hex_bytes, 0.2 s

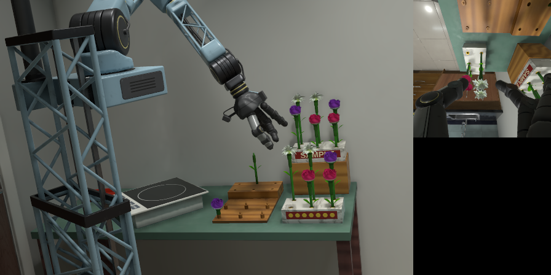R 160 405 1709, 44 89 -14, 34 -2 94, 59, tips 0 -42 176, 30 124 157, 0 40 178, -30 122 159. Camera 666, -3 21 98, 99 13 0

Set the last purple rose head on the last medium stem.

88A7F17FF7338056629C1800800800800800800800800800800800800
